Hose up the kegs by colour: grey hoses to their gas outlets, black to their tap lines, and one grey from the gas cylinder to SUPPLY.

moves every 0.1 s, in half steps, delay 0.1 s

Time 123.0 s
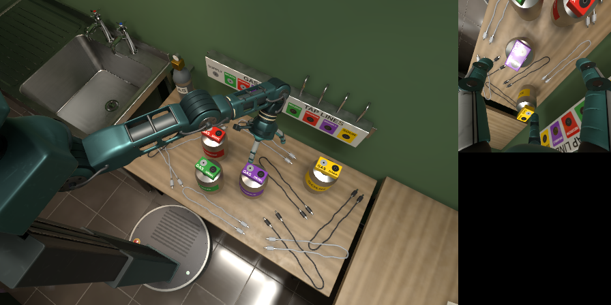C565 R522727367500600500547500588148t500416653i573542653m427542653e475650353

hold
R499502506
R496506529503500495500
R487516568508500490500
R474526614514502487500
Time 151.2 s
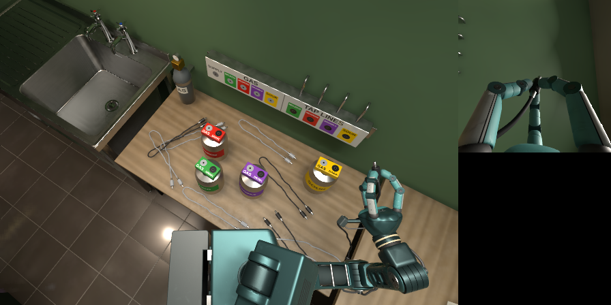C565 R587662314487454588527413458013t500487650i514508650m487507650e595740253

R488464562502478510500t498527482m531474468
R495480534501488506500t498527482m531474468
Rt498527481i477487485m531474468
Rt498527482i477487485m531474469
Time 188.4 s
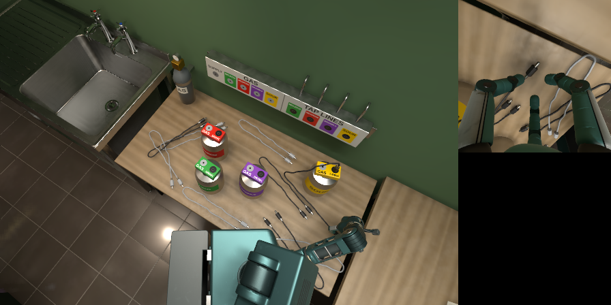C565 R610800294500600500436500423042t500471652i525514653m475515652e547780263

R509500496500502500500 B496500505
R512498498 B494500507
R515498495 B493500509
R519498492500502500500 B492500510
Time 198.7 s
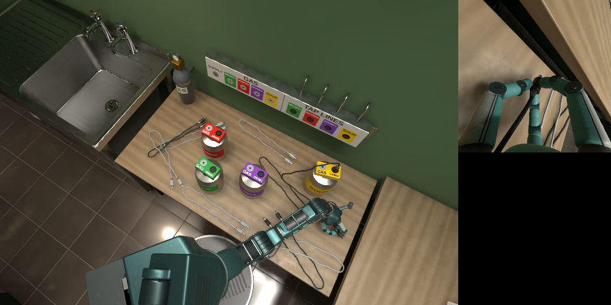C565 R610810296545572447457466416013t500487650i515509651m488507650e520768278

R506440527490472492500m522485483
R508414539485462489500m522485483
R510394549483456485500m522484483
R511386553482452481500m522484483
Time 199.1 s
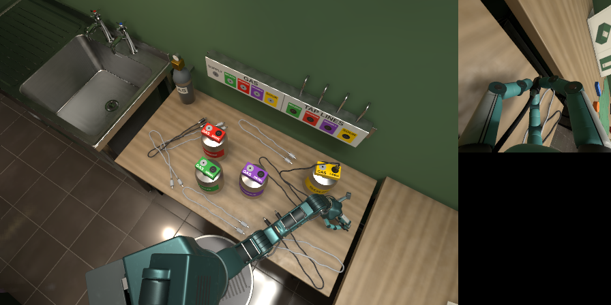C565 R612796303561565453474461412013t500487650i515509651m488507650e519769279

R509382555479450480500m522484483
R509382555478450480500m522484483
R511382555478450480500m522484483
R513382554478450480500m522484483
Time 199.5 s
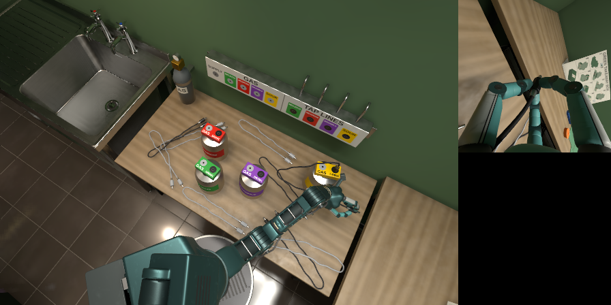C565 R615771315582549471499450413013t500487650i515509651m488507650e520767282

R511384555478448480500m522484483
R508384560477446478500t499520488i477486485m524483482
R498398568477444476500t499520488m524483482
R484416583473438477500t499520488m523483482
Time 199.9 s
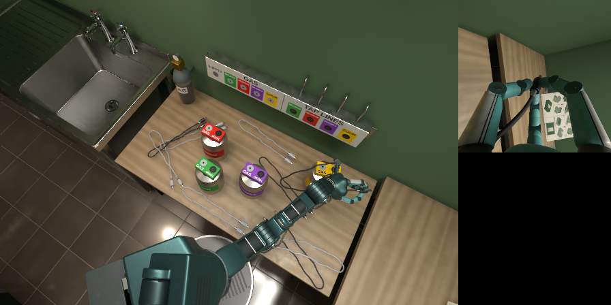C565 R617747327595533498521436426013t500487650i515509651m488507650e525762286

R467448597469432480500t499518489i479487486m522484483
R452480604467430480500t499520488i477486485m523483482
R447514599468432482500t499519489i478487486m522483483
R452536585470434484500t499518489i479487486m522483483
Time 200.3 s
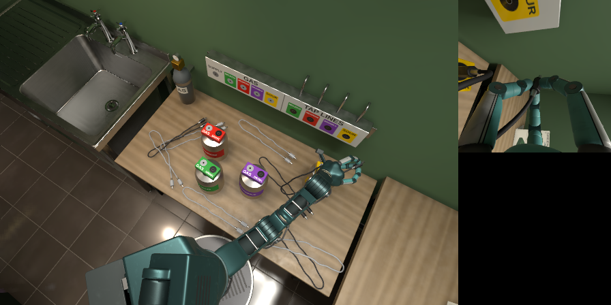C565 R608739351588522541539417461013t500487650i515509651m488507650e526758291

R464544571473442487500t500521487i473485481m527484480
R477542556478452490500t500524485i470483477m530483476
R489534545482464491500t500526483i467481474m533481473
R501524533489476494500
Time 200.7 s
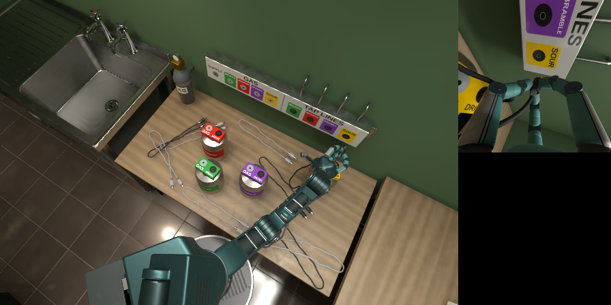C565 R602746363573524564541410487013t500487650i515509651m488507650e526757291

R505514524493486497500t500521487i473484480m527484479
R507506515498494498500t500518490i477487485m524486484
R506504507
R503502504
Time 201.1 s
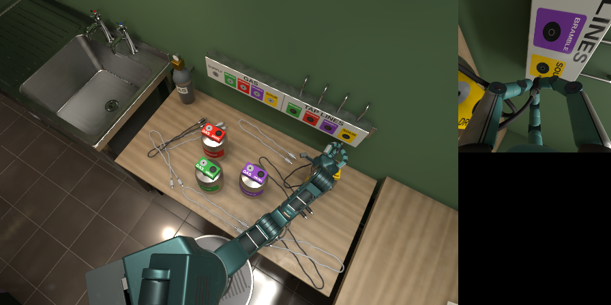C565 R602749367567525570540408495013t500487651i515509651m488507651e528755293

hold
hold
hold
hold
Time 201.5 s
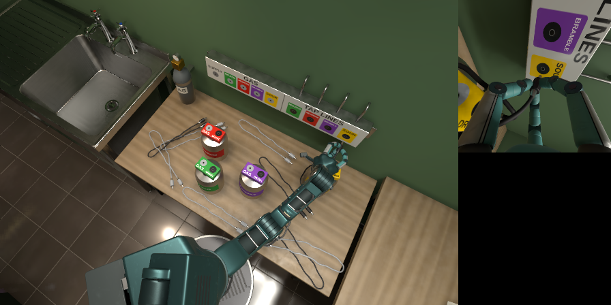C565 R602749368567525570540408495013t500487651i515509651m488507651e528755293

hold
hold
hold
hold
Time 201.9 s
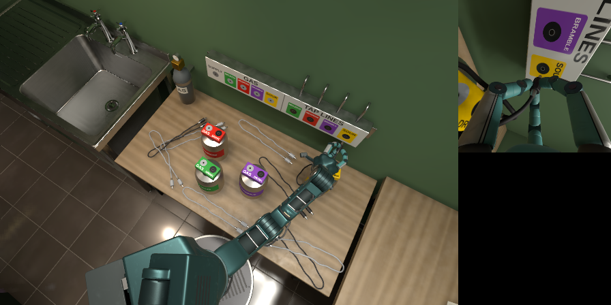C565 R602749368567525570540408495013t500487651i515509651m488507651e528755293

hold
hold
hold
hold
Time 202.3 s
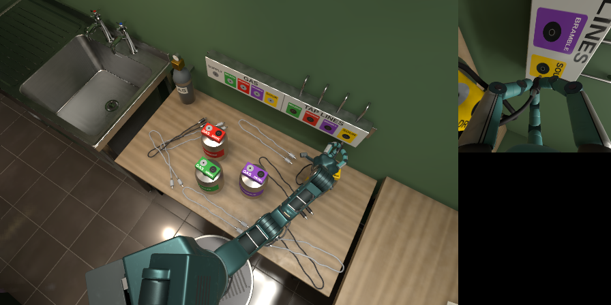C565 R602749367567525570540408495013t500487651i515509651m488507651e528755293

hold
hold
R508500511
R515500521
R518500527498498500500
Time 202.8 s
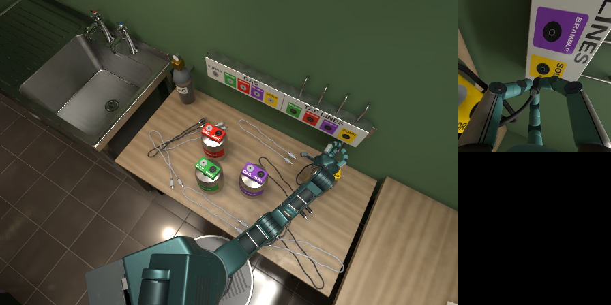C565 R603749369567525570540408495013t500487651i515509651m488507651e528755293

R517502523
R514500518
R509502513
R506500511
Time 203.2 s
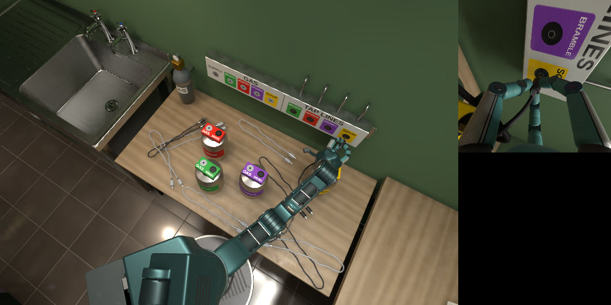C565 R606749374567526570540408496013t500487651i515509651m488507651e530750296

R506500511
R508500511
R508500509
R506500509500500502500t500520488i475485482m526485481
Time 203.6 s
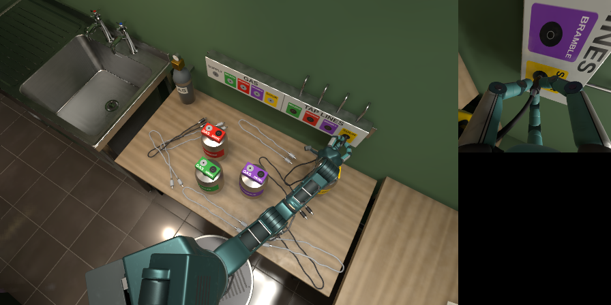C565 R608749375567526570540408496013t500487651i515509651m488507651e531748297

R506500511t500523486i472484479m529483478
Rt500526484i469482476m532482474
Rt500527482i467481474m533481472
R506502509
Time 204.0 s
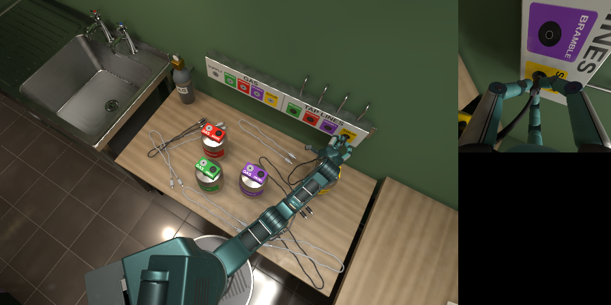C565 R608749376567527570541409496013t500488651i515509650m488507650e531747297

hold
hold
hold
hold
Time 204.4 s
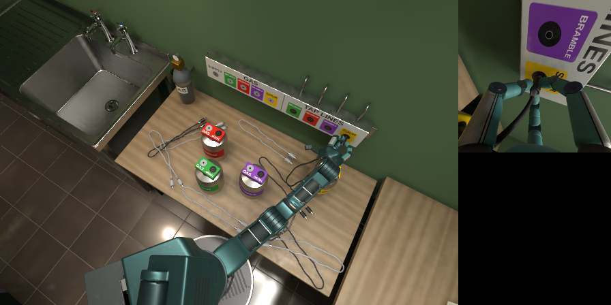C565 R608749376567527570541409496012t500488650i515509650m488507650e531747298

R509502514t500535472i458476458m541476456
R513504522t500537469i457475453m543475451
R514504528i456475453
R517504531t500537469
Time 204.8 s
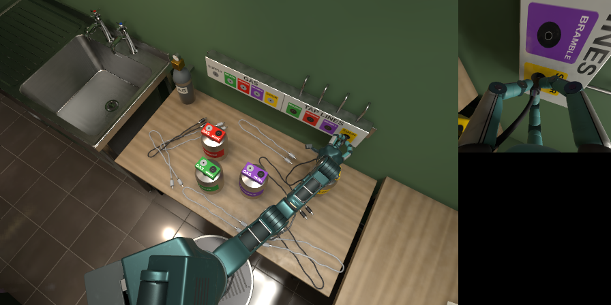C565 R608749377567527570541409496012t500488650i515509650m488507649e532746298

R520504537
R523506542
R525506544
R525506544
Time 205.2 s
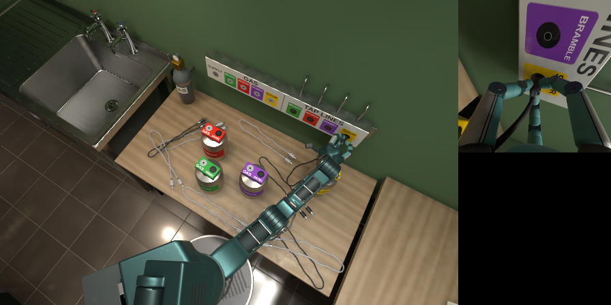C565 R609749377567527570541409496011t500488650i515509649m489507649e532744299

R523506544
R523506544
hold
hold
hold
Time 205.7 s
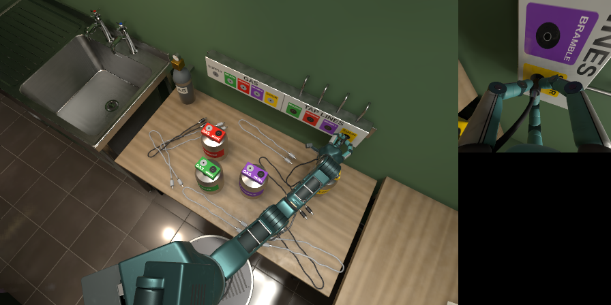C565 R609749378567527570541409496011t500488650i515508649m489507649e532744299

R525506544
hold
R525506540
R519510525
R512512510
R508510498
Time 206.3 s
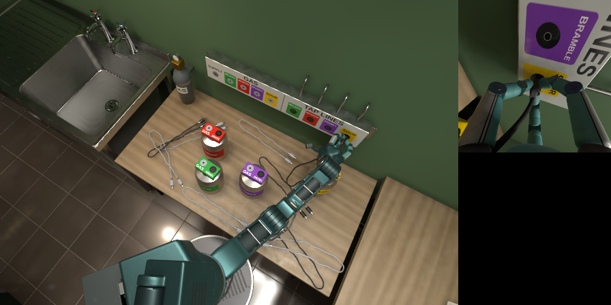C565 R609749377566526570540409496011t500488650i515509649m489506649e532746298

R502510491
R502510489
R502508489
R505508493
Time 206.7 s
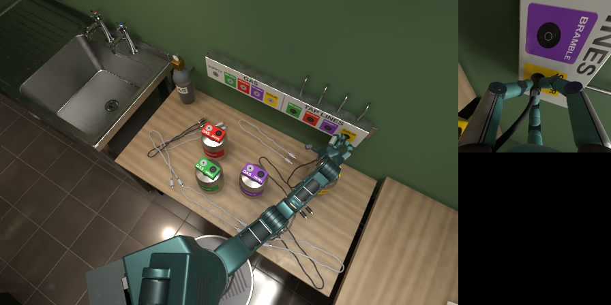C565 R608749377566525571540408495011t500488650i515509650m489506649e532747297

R507508496
R511510504
R517510513
R521510522
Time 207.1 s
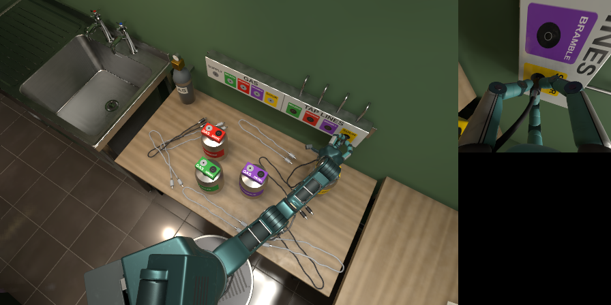C565 R609749377566525571540408495011t500488650i515509650m489506649e532747298

R523512530
R526512536
R528512537
R530514537
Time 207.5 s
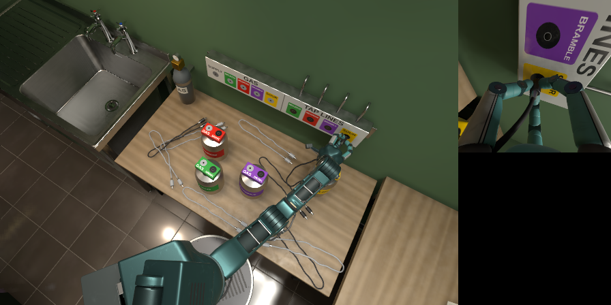C565 R609749377566526570540409496011t500488650i515508649m489506649e532744299

R528514537
hold
hold
hold
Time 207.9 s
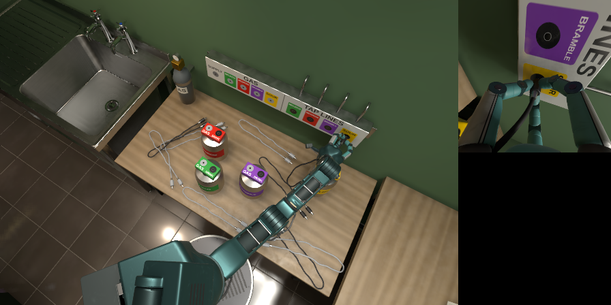C565 R609749377566526570540409496011t500488650i515509649m489506648e532744299

R524514530t500535472i458476459m541476458
R520514518t500533476i461477464m539478463
R516514509t500531478i462478467m537479466
R513514501t500529479i464479469m536479468
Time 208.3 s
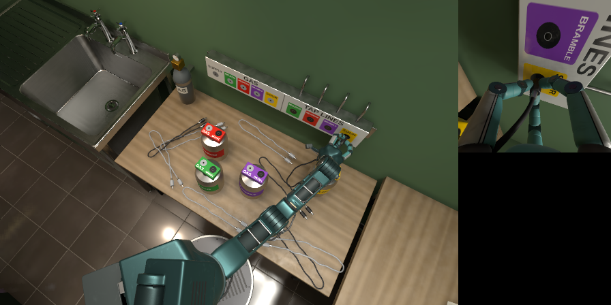C565 R609749377566526570540408495011t500488650i515509649m489506649e532745299

R507514493t500528480i465480471m534480470
R501514484t500528481i465480472m534480471
R494514471t500527482i466480473m533481471
R488514460m533481472
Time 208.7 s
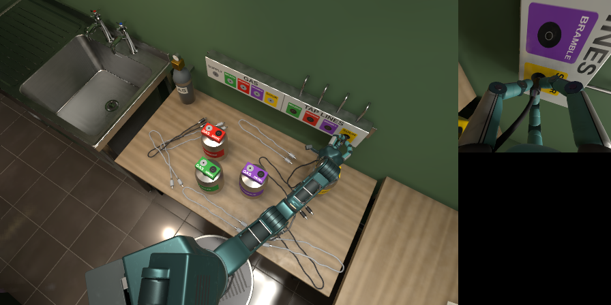C565 R608749376566525571540408495012t500488650i515509650m489507650e532748297

R487512458i467481474
R487500474t500525484i469482477m531482476
R487500486t500519489i475486484m525486483
R491500494t500518490i477486485m523486484
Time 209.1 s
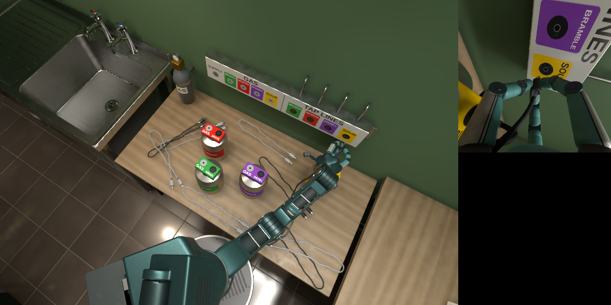C565 R606751369566526570541409496012t500488650i515509650m489507650e530753293

R497500496
hold
hold
hold
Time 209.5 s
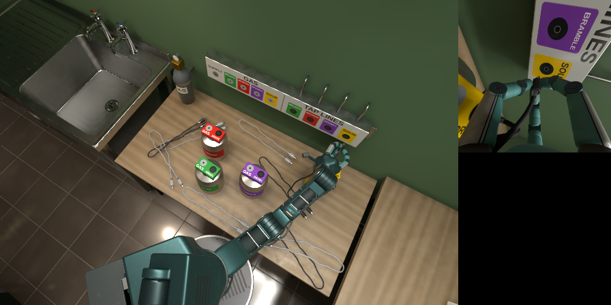C565 R605751368567527570541409496012t500487651i515509650m488507650e529754293

hold
hold
hold
hold
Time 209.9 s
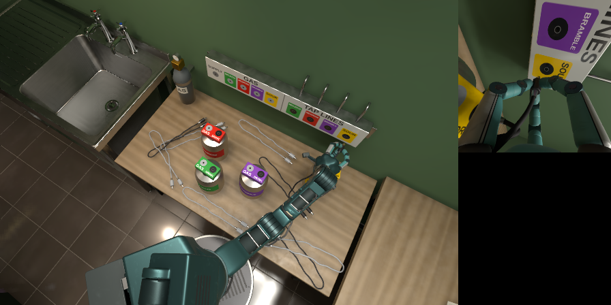C565 R605751368567527570541409496012t500487651i515509650m488507650e529754293

hold
R504496507505496495500
R506494517511490492500
R509494523514486491500
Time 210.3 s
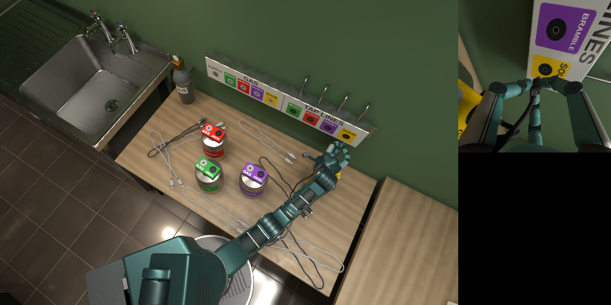C565 R605751369566524571539408495012t500487651i515509650m488507650e529754293

R508494521513488493500
R510496516507492496500
R509498513504496497500t500520488i475485483m525486482
R508498511t500523486i472484480m528484479
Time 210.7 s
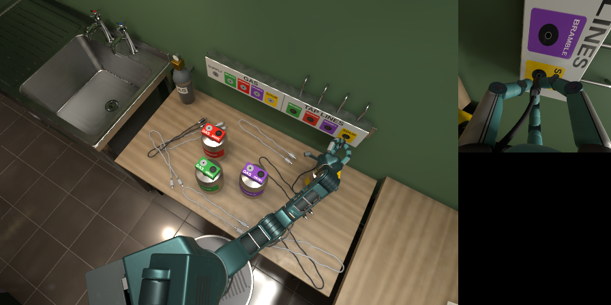C565 R607750374561515577536407490012t500487651i515509650m488507650e530753292

R506500509t500525483i469482476m531482475
R506500509t500526482i467481474m532481473
R508500509
R508498509
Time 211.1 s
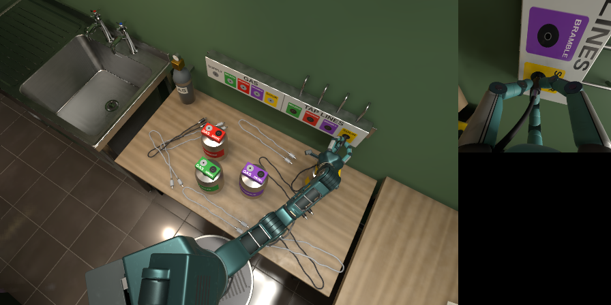C565 R608749376562515577535407490012t500488650i515509650m489507650e531752293

R506500511
hold
hold
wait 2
R510500516
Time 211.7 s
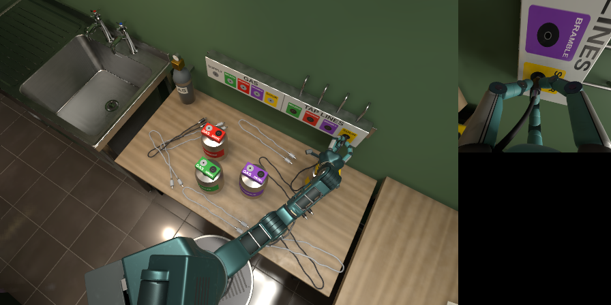C565 R608749376562515577535407490012t500488650i515509650m489507650e531751293

R513500524t500535472i459476459m541476457
R516500529t500537469i457475454m542476452
R517500533i457475454m543475452
R520500539
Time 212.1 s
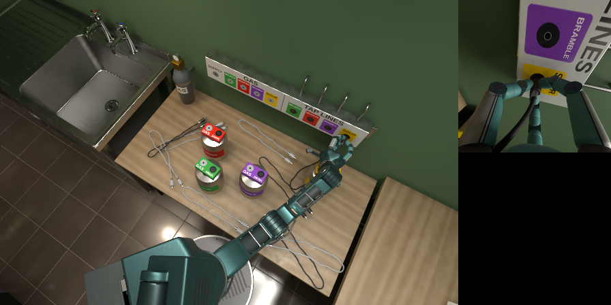C565 R609750377562515577536407490011t500488650i515508649m489506649e532749295

R521502543
R518500539
R521500541
R519500543
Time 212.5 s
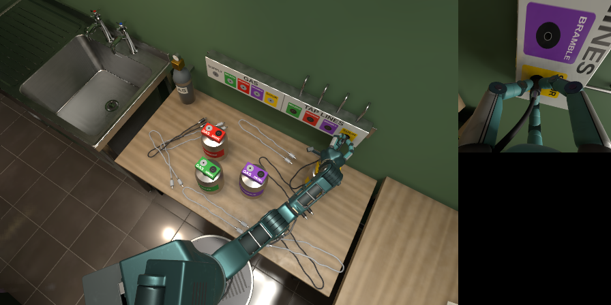C565 R610750378562516577536407490011t500488650i515508649m489506649e533747296

hold
hold
hold
R512500530t500534474i460477462m540477460
R508500517t500532477i462478466m538478464
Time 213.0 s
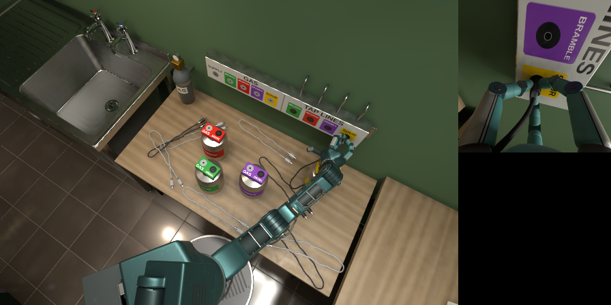C565 R610750378561515577536407490011t500488650i515508649m489506649e533747296

R504498507t500530479i463479469m536479467
R498498500t500529480i465480471m535480469
R496498499t500528481i466480472m534480471
R495498497i466480472
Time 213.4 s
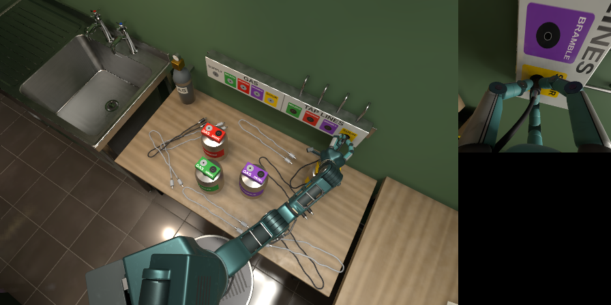C565 R610750378561515577535407490011t500488650i515509650m489507649e532749295

R497498495500500500500t500527481i467481473m533481471
Rt500527482m533481472
hold
Ri467481474
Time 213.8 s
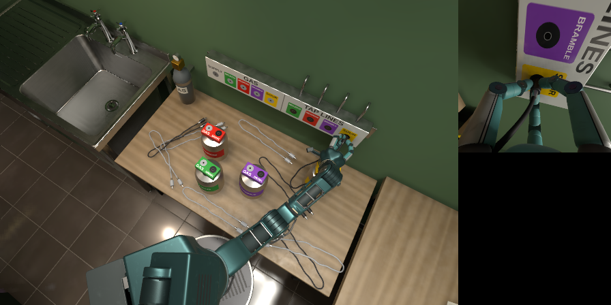C565 R610749378562515577535407490012t500488650i515509650m489507650e532750294

R497500495
hold
R495500497t500526483i468481475m532482474
R498500498t500517489i476486484m523487483
R500500502t500500498i493496497m504498497
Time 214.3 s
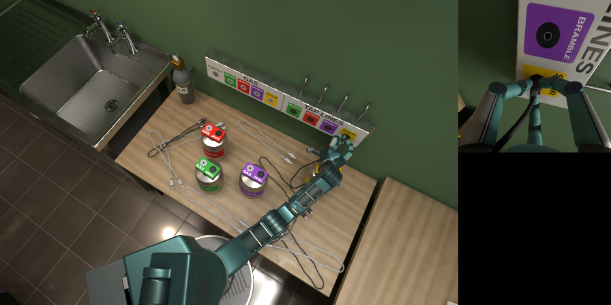C565 R610749378562515577535407490012t500488650i515509650m489507650e532749294

Rt500487502i507504502m490506502
Rt500485502i509505502m487507502
Rt500485502i510506502m487507502
R499500496t500491501i505503501m494503501
